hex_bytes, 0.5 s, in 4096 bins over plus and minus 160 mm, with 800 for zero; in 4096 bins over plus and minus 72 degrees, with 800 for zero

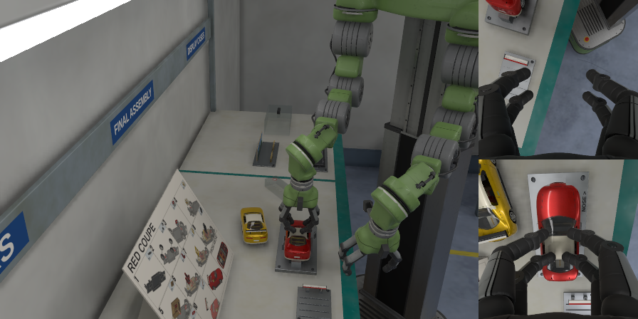R 166 794 1198, 1 98 18, 99 1 -14, 23, tips 18 -20 146, 18 20 146, -18 12 142, -18 -12 142. L 301 751 976, -5 92 39, 99 0 13, 75, tips 18 46 147, 18 -46 147, -18 -46 147, -18 46 147. Base. Camera 875, 0 44 90, 100 0 0

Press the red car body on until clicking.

8157EF73B7FE803800CF18008008008008008008008678138008547EB7EE7EF807800800800667800800800800800800800800800800800800805801800
